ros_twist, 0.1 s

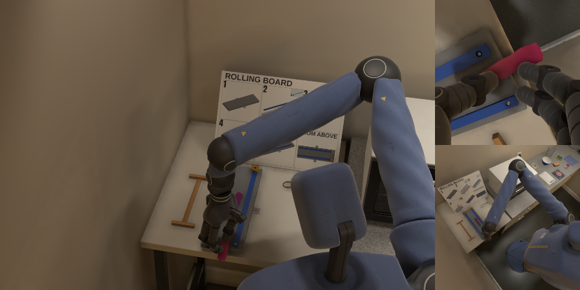R 582 159 42, 3 0 -100, -66 75 -2, 21, tips 0 -23 176, 15 21 178, -15 21 178. Base. Camera -790 327 1527, 77 -9 -63, -12 -99 0

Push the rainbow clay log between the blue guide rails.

twist: {linear: {x: 0.010, y: -0.001, z: 0.003}, angular: {x: 0.22, y: 0.58, z: 0.00}}
gripper: {position: 0.021}
thumb: {thumb_x: 0.000, thumb_y: 0.000, thumb_z: 0.000}
index: {index_x: 0.000, index_y: 0.000, index_z: 0.000}
middle: {middle_x: 0.000, middle_y: 0.000, middle_z: 0.000}
cmd_vel: {linear: {x: 0.000, y: 0.000}, angular: {z: 0.00}}
